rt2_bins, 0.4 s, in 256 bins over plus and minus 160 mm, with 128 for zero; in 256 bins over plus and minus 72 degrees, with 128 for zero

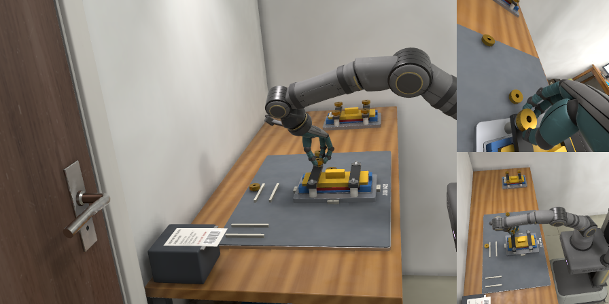R 496 -74 832, 0 0 -100, -73 -68 1, 17, tips 4 24 103, 22 54 105, 4 54 104. Base. Camera 285 1287 1338, 30 -90 -31, -95 -27 -14

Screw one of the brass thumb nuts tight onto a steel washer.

0 128 128 128 129 128 124 248 131 128 128 127 127 127 128 128 129 128 128 128
